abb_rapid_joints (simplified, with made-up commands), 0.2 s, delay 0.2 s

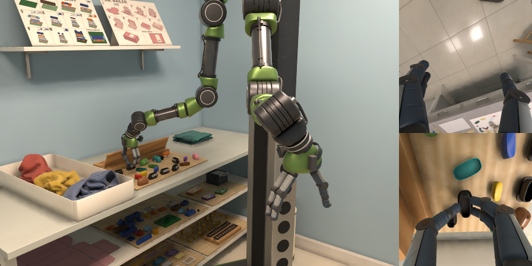R joints 15 -1 78 -32 -49 -126, 468 -366 65, 0 0 -100, -59 81 0, 15, tips 0 -17 145, 12 16 146, -12 15 147. L joints 65 32 68 -39 -113 -76, 254 741 270, 0 0 -100, -100 0 0, 126, tips 0 75 145, 12 -74 147, -12 -74 147. Torso joints 815. Base. Camera 732 1392 632, -33 -92 -23, -94 34 -1
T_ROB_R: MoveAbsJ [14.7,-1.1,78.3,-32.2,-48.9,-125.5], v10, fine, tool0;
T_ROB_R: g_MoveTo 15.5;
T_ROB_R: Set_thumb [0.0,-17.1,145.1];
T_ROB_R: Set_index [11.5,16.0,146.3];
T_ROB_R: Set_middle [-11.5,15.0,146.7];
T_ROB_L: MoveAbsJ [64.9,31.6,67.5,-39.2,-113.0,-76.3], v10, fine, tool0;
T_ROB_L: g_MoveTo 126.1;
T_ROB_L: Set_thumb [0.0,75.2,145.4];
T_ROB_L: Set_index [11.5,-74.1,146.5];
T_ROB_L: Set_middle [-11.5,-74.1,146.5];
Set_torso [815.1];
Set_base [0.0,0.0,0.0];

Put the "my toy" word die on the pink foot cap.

T_ROB_R: MoveAbsJ [27.0,-0.8,91.0,-20.9,-56.1,-145.3], v300, fine, tool0;
T_ROB_R: g_MoveTo 0.5;
T_ROB_R: Set_thumb [0.0,-6.8,141.6];
T_ROB_R: Set_index [11.5,8.7,143.6];
T_ROB_R: Set_middle [-11.5,5.3,142.9];
Set_base [0.0,0.1,0.0];
